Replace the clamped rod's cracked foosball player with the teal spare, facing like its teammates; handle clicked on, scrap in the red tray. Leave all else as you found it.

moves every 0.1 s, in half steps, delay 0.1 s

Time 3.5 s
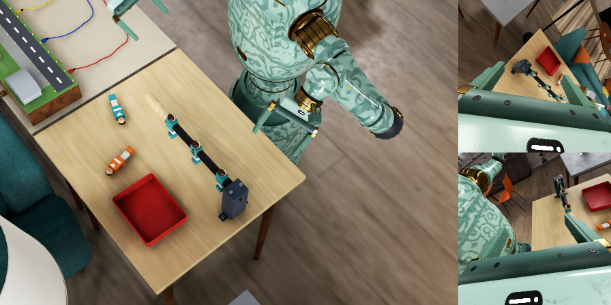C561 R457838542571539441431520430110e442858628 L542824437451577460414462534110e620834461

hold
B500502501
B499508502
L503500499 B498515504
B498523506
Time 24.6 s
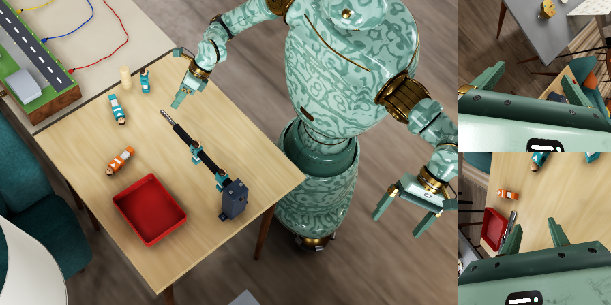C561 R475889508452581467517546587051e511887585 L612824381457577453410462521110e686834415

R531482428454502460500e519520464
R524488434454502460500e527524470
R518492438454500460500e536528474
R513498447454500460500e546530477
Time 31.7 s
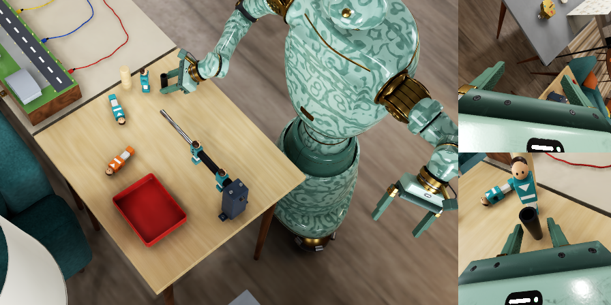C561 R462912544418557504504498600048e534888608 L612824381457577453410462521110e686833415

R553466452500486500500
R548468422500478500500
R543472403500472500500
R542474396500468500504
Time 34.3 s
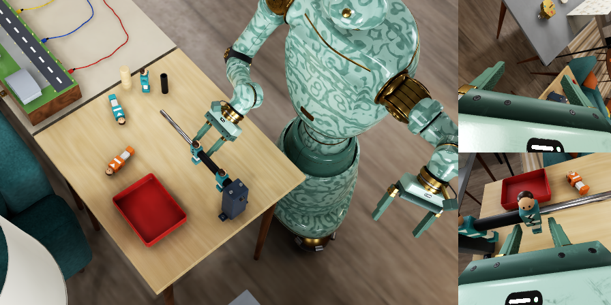C561 R494895470436558449436499577052e524897562 L612824381457577453410462521110e686833415

R491508494
hold
hold
R502498501499500502460
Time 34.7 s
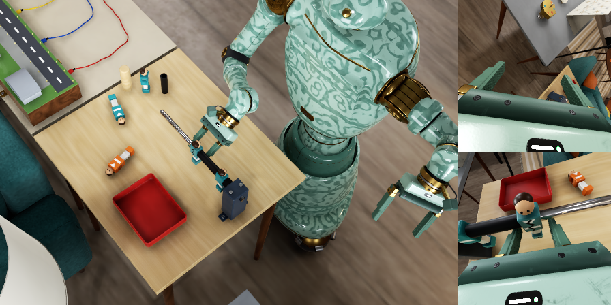C561 R492897468437558449436499577052e523896562 L612824381457577453410462521110e686833415

R502498501499500502460
R500498500500500500460
hold
hold
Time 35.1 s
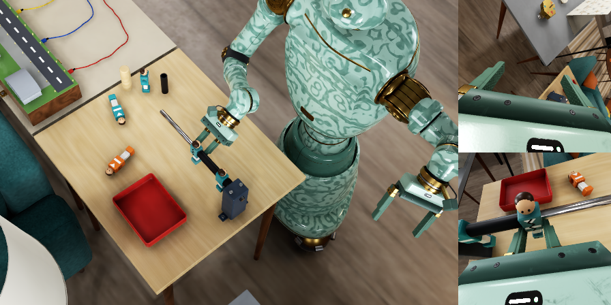C561 R492897468436557448436499577031e523896562 L612824381457577453410462521110e686833415

hold
R494500510
R482500523
R467500541
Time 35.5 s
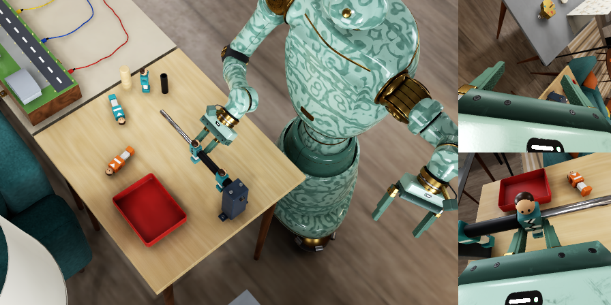C561 R491897470436557448436499577031e522896563 L612824381457577453410462521110e686833415

R454498557
R445500567
R445500568
R442498569
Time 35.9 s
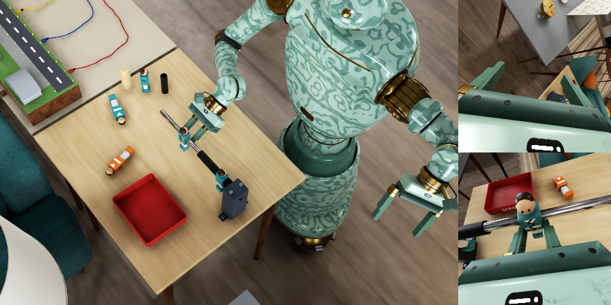C561 R480897482436557448436499577031e516892575 L612824381457577453410462521110e686833415

R442498569e477460579
R444498570
R445500568
R446500565
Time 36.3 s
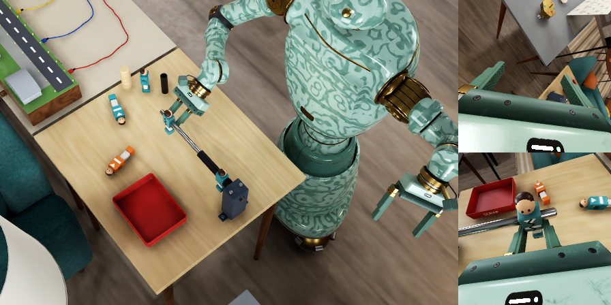C561 R468897497436557448436499577031e511883593 L612824381457577453410462521110e686833415

R450498560
R458496550500502500500
R465492540499504497500
R470472520491514490500
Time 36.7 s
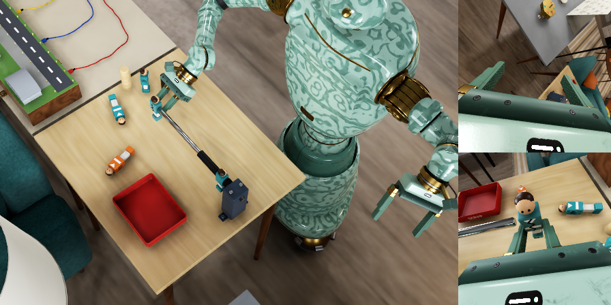C561 R458896508436557448436499577031e507871606 L612824381457577453410462521110e686833416

R474448500483524483500e487506480
R477426482477532476500e480524447
R479414472474538473500
R481412467473542470500
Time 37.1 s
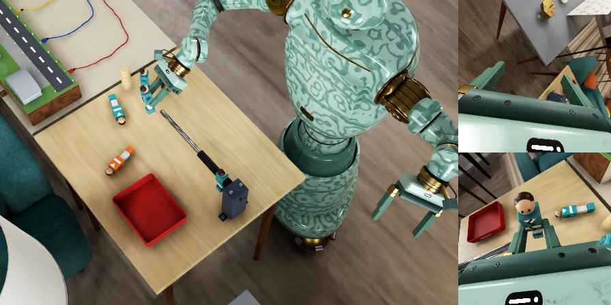C561 R452884508435560453454518587031e504871603 L612824381457577453410462521110e686834415

R482422465473542470500
R485436462472540472500
R488448461471542471500
R491462458471542469500e487504398
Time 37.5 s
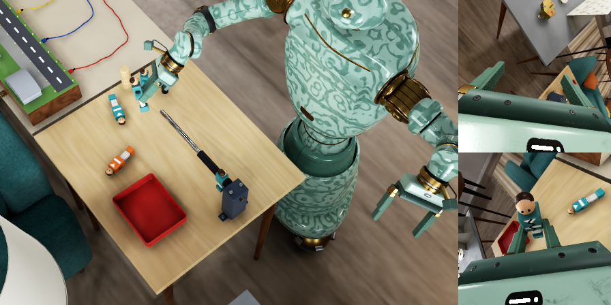C561 R449869500436566460488543589031e497874582 L612824381457577453410462521110e686833415

R493470454471542469500e493502400
R495480453472542472500e498498407
R495486453472542472500e504496413
R498494452471542469500
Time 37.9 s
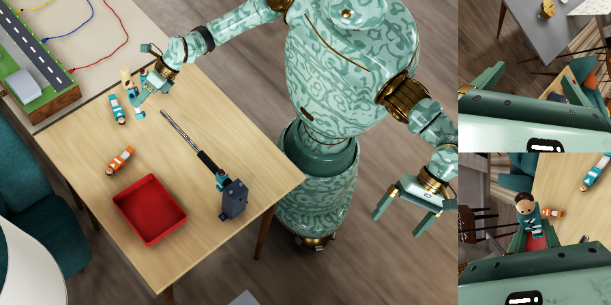C561 R447864488441573465531560573031e495874556 L612824381457577453410462521110e686833415

R499498448471542469500
R500504446472542472500
R500508446471542471500
R503514445471540471500
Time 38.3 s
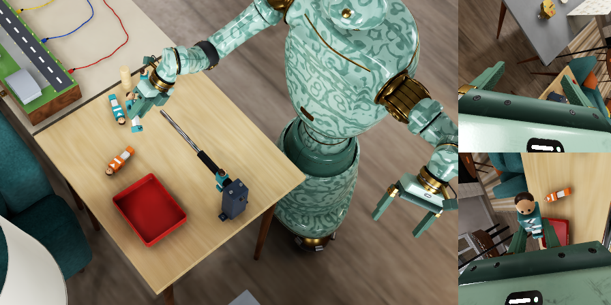C561 R447864478447578467561562549031e497872544 L612824381457577453410462521110e686833415

R503520443471540469500
R506528442471540469500
R507536440471542471500
R508544436472542472500
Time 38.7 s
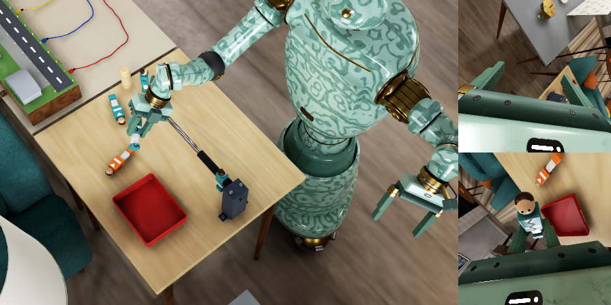C561 R448870465455582466584552514031e501870532 L612824381457577453410462521110e686833415

R509552435471540471500
R511564434471540471500
R511574434472540472500
R513580434474538473500
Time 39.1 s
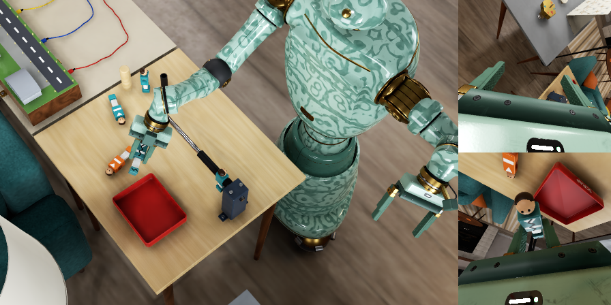C561 R450883451462584462592532477031e506870525 L612824381457577453410462521110e686833415

R514582437475534475500
R515578441477532478500
R512570449478528480500
R508550464484520485500
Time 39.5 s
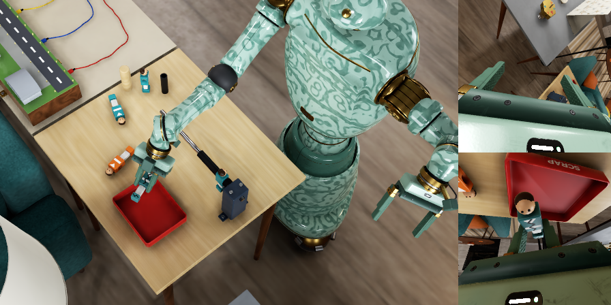C561 R453900438467584457587509451031e511869520 L612824381457577453410462521110e686833415

R504530478490512492500
R502514490495506496500
hold
R499498502
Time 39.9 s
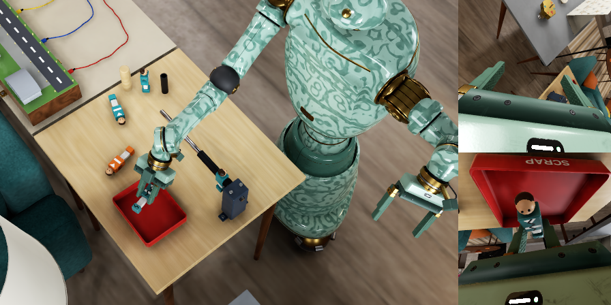C561 R454906433468583455583501444031e512868517 L612824381457577453410462521110e686833415

hold
hold
hold
R500508500
R500520500499500502500
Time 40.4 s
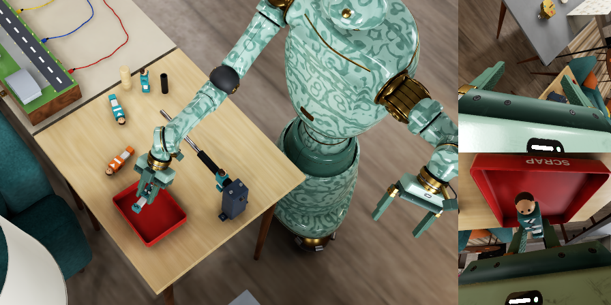C561 R454906433468583454583500444031e512868517 L612824381457577453410462521110e686833415

R499536502
R499546502
R499544502
R499532502
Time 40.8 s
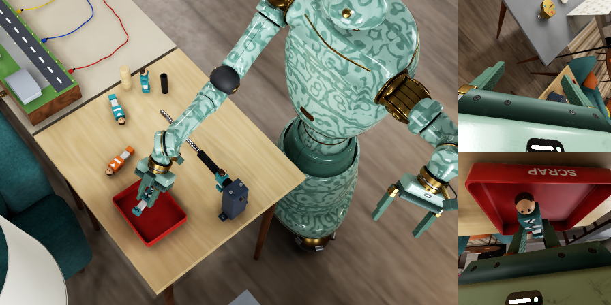C561 R454914433468583454583501444031e513869518 L612824381457577453410462521110e686834415

R499522502
R499514502
R500508500
R502502501
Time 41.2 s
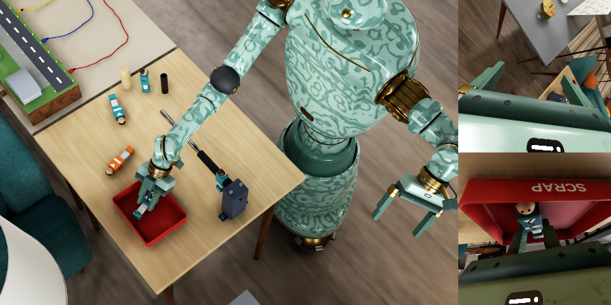C561 R454919433468583454583501444031e513869518 L612824381457577453410462521110e686833415

hold
hold
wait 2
R500502500
R500504500
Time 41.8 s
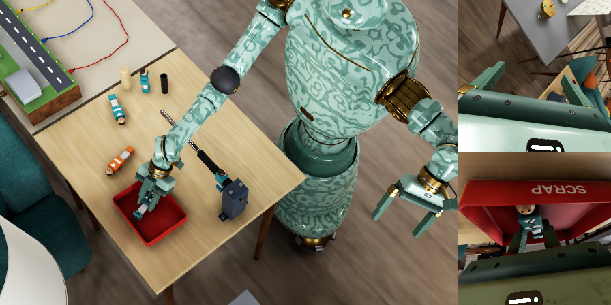C561 R454919433468583454583501444031e513869518 L612824381457577453410462521110e686833415

hold
R500506500
hold
R499506502499502502500
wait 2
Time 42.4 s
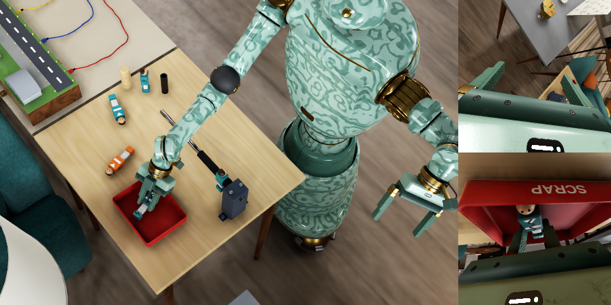C561 R454919433468583454583501444031e513869518 L612824381457577453410462521110e686834415

R500502500500500500521
R500498500500500500522
R500490500
R502478501
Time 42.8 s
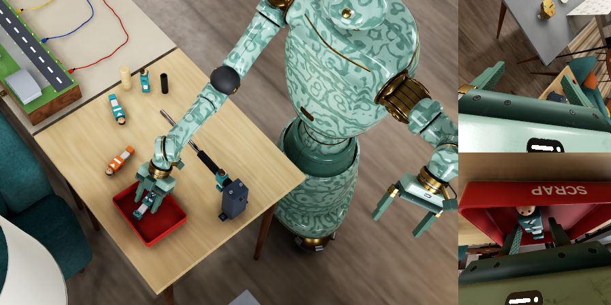C561 R454919433468583454582501443053e513869518 L612824381457577453410462521110e686834415

R502464501
R500450500
R500444500
R500446500500500500503
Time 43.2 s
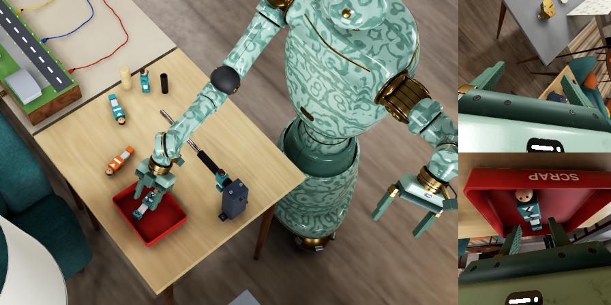C561 R454912433467583454582501443053e513869518 L612824381457577453410462521110e686833415

R500458500
R500474500
R500488500
hold
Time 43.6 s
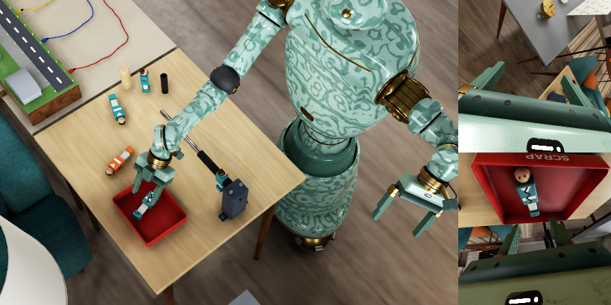C561 R454903433467583454582501443056e512868517 L612824381457577453410462521110e686833415

hold
hold
R500498500e488498508
Re473492519
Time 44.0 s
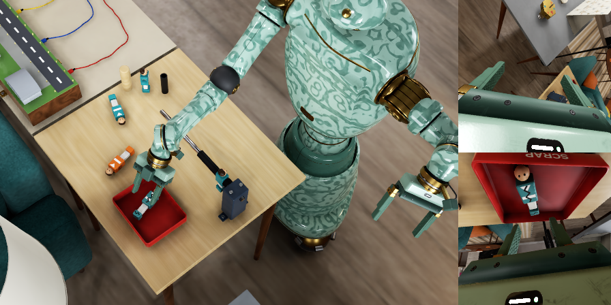C561 R454903433467583454582501443056e512868517 L612824381457577453410462521110e686834415

Re466488525
R501500503e464484525
R501500503e464480525
Re465476523
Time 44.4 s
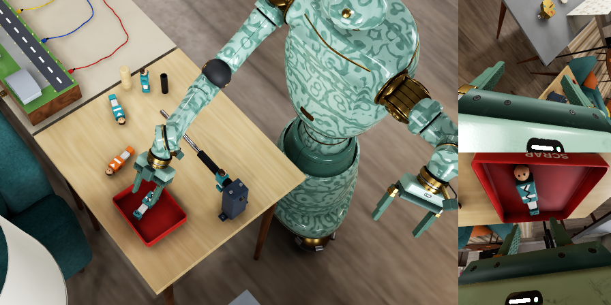C561 R454903433467582454582501443056e506865521 L612824381457577453410462521110e686834415

R499500502e467472519
Re469470518
R501500503e471466514
R501500503e473464513
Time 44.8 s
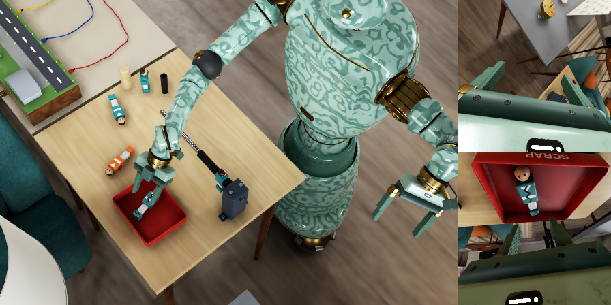C561 R454903433467582454582501443056e499860525 L612824381457577453410462521110e686834415

Re475462509
R499500502e479462504
Re488476502
R501498503
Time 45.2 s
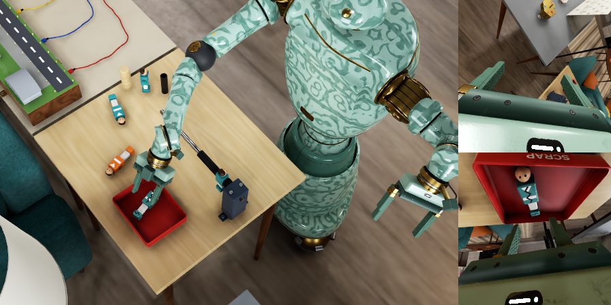C561 R454903433467582454582501443056e494852527 L612824381457577453410462521110e686833415

hold
hold
R497502512507496499500
R493502527513490499500
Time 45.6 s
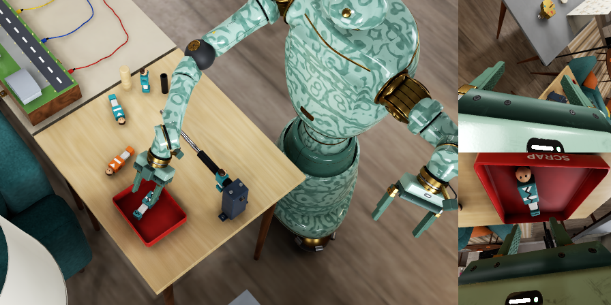C561 R454903433467583454583501444056e493851528 L612824381457577453410462521110e686833415

R486502552522484498500
R479506575531476497500
R474506593538470496500
R470506602543468494500
